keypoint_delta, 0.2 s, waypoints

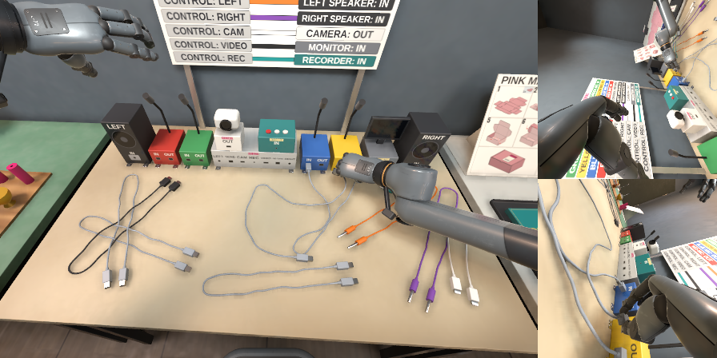R 221 547 482, 1 78 63, -92 -25 32, 0, tips 9 36 122, 24 57 125, 6 45 63, -14 43 56. L -270 200 447, 5 68 73, -95 26 -19, 96, tips 17 13 122, 29 -106 123, 6 -107 125, -18 -107 121. Base. Head 0 50. Camera 600, 0 77 64, 100 0 0

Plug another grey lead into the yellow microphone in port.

R499509507502500500502500500t511526489i498474487r500500500 L500500500 B500500500
